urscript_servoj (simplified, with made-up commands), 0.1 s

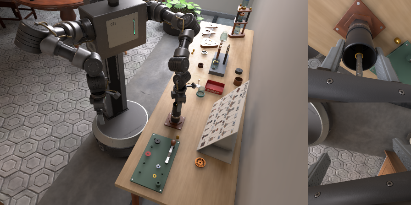R joints -52 136 39 119 -58 13 101, 458 -358 961, 0 0 -100, 83 -56 0, 110. L joints 100 -3 -127 71 -57 22 46, 590 47 861, 0 0 -100, 86 -52 0, 51. Torso joints 715. Base. Camera 1163 -644 1764, -53 47 -70, 64 77 3
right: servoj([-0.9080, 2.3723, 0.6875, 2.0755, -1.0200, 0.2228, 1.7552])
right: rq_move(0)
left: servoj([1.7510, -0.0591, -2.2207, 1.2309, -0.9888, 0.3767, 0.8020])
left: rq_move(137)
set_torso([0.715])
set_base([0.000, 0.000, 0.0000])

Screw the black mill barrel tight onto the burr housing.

right: servoj([-0.9063, 2.3710, 0.6873, 2.0769, -1.0206, 0.2230, 1.7552])
left: servoj([1.7674, -0.0713, -2.2549, 1.2362, -0.9534, 0.4006, 0.2492])
left: rq_move(156)
set_base([0.000, 0.000, 0.0001])
